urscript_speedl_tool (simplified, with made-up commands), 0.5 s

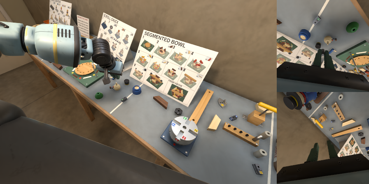R 493 234 206, 18 81 56, -85 41 -32, 28. L -117 424 494, 10 91 40, -97 0 24, 11. Base. Head 19 48. Camera 554, 0 74 67, 100 0 0

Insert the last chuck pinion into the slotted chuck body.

right: speedl(in_tool([-0.039, 0.026, 0.006, 0.03, 0.19, 0.25]), a=5)
right: rq_move(188)
left: speedl(in_tool([0.007, -0.247, -0.101, 0.34, -0.76, 0.47]), a=5)
left: rq_move(255)
set_base([0.000, 0.000, 0.000])
set_head([0.00, 0.00])
